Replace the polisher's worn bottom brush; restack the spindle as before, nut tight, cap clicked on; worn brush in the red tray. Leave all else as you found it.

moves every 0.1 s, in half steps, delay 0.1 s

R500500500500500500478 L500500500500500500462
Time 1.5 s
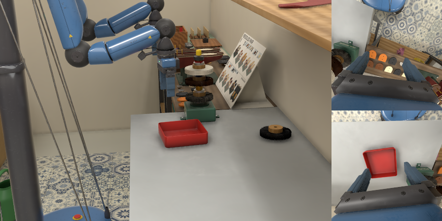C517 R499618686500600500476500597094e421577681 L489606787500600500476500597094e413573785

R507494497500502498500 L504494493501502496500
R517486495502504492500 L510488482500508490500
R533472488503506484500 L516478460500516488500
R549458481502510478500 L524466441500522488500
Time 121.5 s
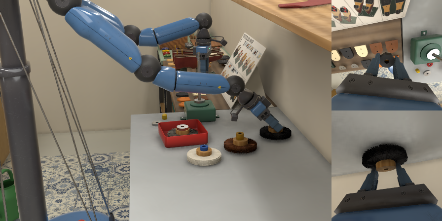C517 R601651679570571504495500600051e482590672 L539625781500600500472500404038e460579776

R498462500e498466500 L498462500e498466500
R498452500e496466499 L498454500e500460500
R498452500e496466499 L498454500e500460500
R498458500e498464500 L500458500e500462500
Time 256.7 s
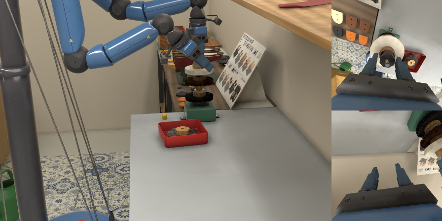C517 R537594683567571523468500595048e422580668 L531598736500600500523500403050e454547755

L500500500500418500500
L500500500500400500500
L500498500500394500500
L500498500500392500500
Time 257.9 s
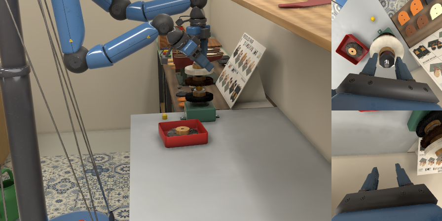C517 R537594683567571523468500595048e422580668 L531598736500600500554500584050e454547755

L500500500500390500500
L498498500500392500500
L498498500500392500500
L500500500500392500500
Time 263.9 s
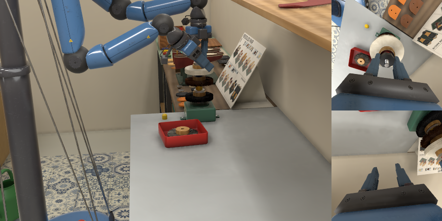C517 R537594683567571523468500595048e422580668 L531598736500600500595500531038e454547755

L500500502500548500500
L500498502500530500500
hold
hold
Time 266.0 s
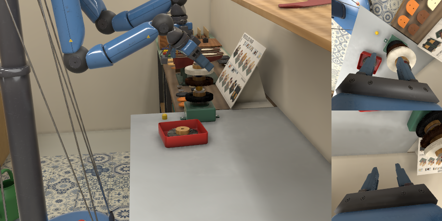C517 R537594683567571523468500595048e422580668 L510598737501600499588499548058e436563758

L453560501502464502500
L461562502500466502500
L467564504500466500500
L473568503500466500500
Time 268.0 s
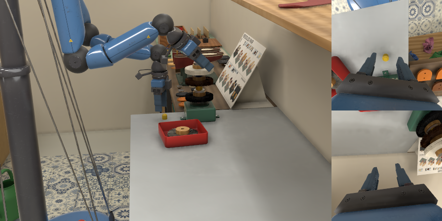C517 R537594683567571523468500595048e422580668 L491650738500600500528500596058e417574762

L517520495500504500500
L518532493
L511542496500502500500
L505534497
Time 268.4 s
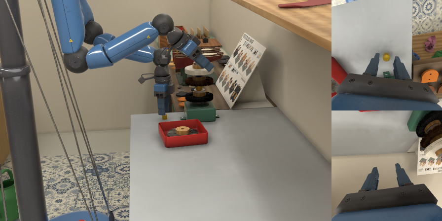C517 R537594683567571523468500595048e422580668 L494657737500600500530500595040e423571760

L502522500
hold
hold
hold
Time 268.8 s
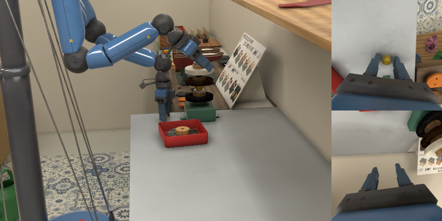C517 R537594683567571523468500595048e422580668 L495660737500600500530500595040e424570759

hold
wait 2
L500500500
L500502500
hold
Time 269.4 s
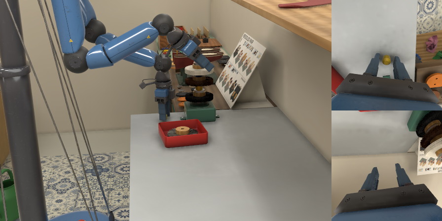C517 R537594683567571523468500595048e422580668 L495661737500600500530500595040e425570759

hold
hold
L500498500500500500460
hold
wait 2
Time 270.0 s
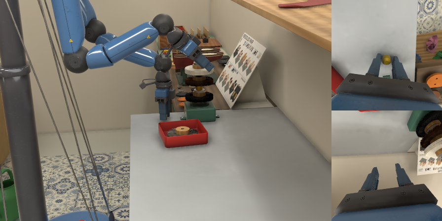C517 R537594683567571523468500595048e422580668 L495660737500600500530500595021e425570759

hold
hold
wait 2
L500484500
L500466500
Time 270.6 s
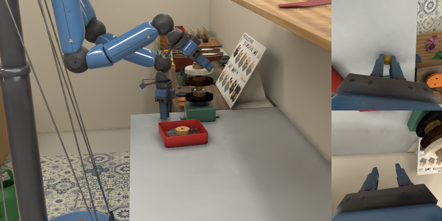C517 R537594683567571523468500595048e422580668 L495659737500600500530500595020e424571759

L500440500500498502500
L500418500
L506404499500498500500
L512402500
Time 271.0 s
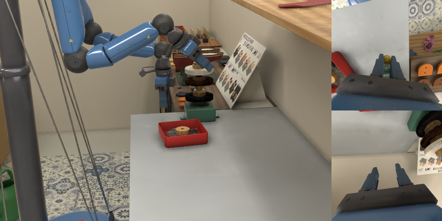C517 R537594683567571523468500595048e422580668 L496642737500600500529500596020e420573761

L518402500500498500500
L523402498
L523402498500498502500
L524402501
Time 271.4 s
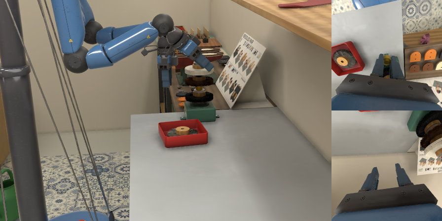C517 R537594683567571523468500595048e422580668 L500620737500600500527500596020e424571760

L531404500502496500500
L541408500
L553416500498498498500
L563424500499498496500
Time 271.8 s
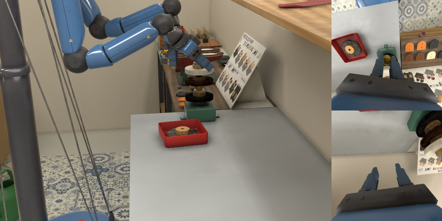C517 R537594683567571523468500595048e422580668 L509600737501600500525500597020e435564758

L574434498500498500500
L578444499501498504500
L573464500
L565484501500498500500
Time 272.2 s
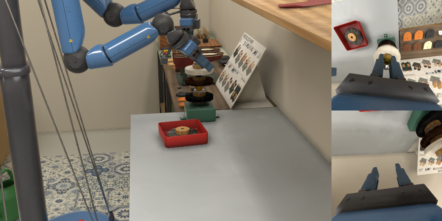C517 R537594683567571523468500595048e422580668 L526588736499600500524500597020e451550755

L541500500
L518510500
hold
hold
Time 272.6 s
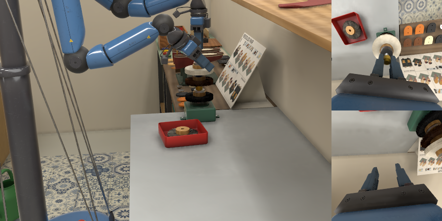C517 R537594683567571523468500595048e422580668 L532589736499600500523500597020e455545755

hold
hold
hold
L500502498
L500506498
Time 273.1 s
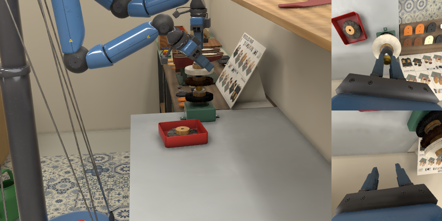C517 R537594683567571523468500595048e422580668 L531589736500600500523500597020e455545755

L500506500
L498508500
L498510500
L500508500
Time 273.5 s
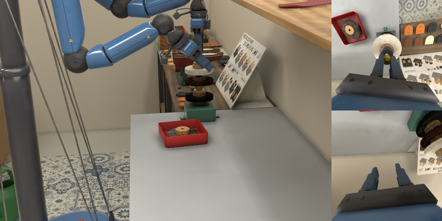C517 R537594683567571523468500595048e422580668 L531591736500600500523500597020e455545755

L500508500
L500506500
L500504500
hold
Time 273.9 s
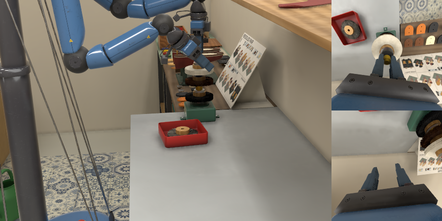C517 R537594683567571523468500595048e422580668 L532593736500600500523500597020e455545755

hold
L500506500
L500512500
L500518500
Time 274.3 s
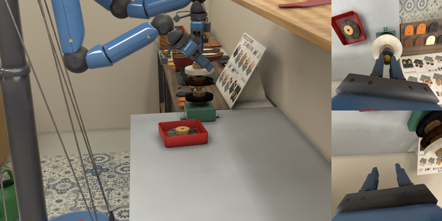C517 R537594683567571523468500595048e422580668 L532593736500600500523500597020e455545755

L500526500
L500532500
L500536500
hold
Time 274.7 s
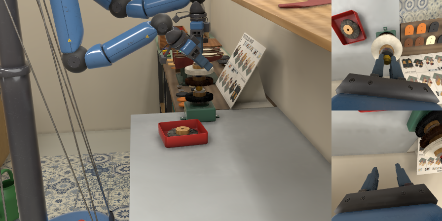C517 R536594683567570523468500595048e422580668 L531593736501600500523500597021e455545755

L500536500
hold
hold
hold
L500522500
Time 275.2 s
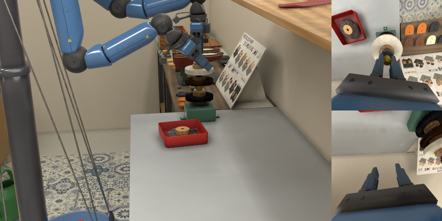C517 R536594683567570523468500595048e422580668 L532594736501600500523500597020e455545755

L500514500
L500504500
L500498500
L500496500
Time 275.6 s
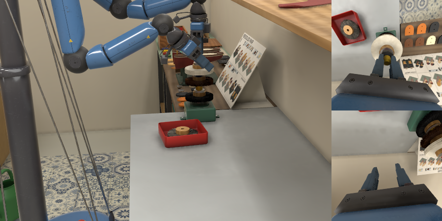C517 R537594683567571523468500595048e422580668 L532594736500600500524500597020e455546755

hold
hold
L498498500
hold
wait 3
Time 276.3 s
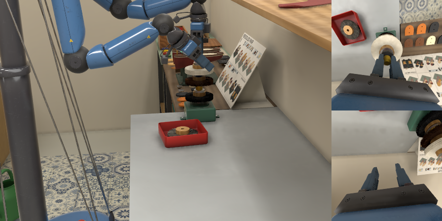C517 R537594683567571523468500595048e422580668 L531594736500600500524500597020e454546755

hold
hold
hold
L498498500500500500524
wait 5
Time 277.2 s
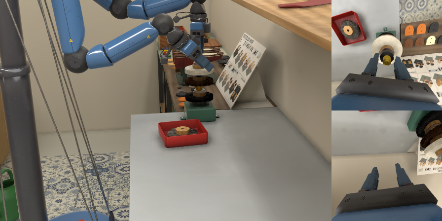C517 R537594683567571523468500595048e422580668 L531594736500600500524500597044e454546755

L500496500
L500482500
L500466500500500500526
L491460502498500498500
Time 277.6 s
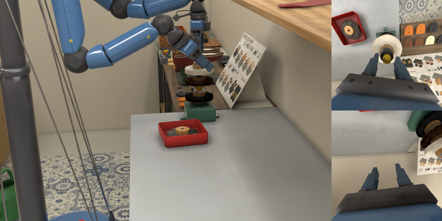C517 R537594683567571523468500595048e422580668 L531590736500600500523500597044e455545755

L478464506497500493500
L457478510497500485500
L438488514496500477500
L421494519493500472500
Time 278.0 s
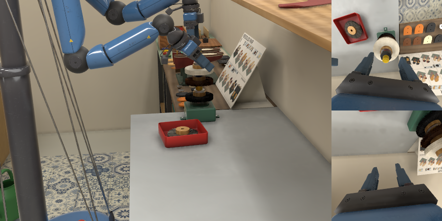C517 R537594683567571523468500595048e422580668 L523584738511599497523500597070e445557757

L415494520493500472500
L434496515496500479500
L458498508497500485500
L481500502
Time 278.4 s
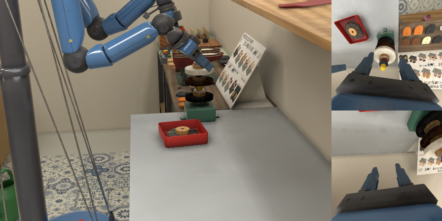C517 R537594683567571523468500595048e422580668 L508583742528596493524500597070e426570762

hold
hold
hold
hold
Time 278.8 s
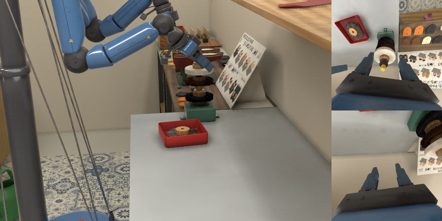C517 R537594683567571523468500595048e422580668 L508583742528596493524500597070e426570762

L498498502
hold
hold
hold
hold
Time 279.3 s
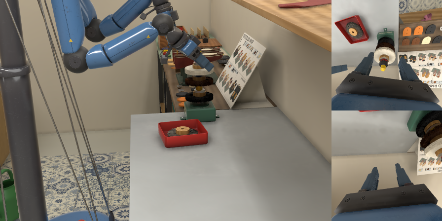C517 R537594683567571523468500595048e422580668 L508583742528596493523500597070e426570762

hold
hold
hold
hold
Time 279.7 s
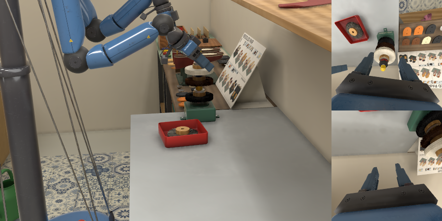C517 R537594683567571523468500595048e422580668 L508583742528596493523500597070e426570762

hold
hold
hold
hold
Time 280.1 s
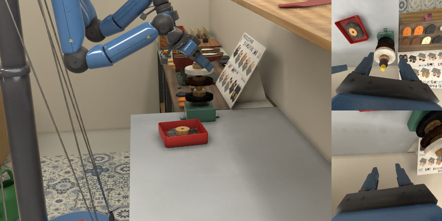C517 R537594683567571523468500595048e422580668 L508583742528596493523500597070e426570762

done
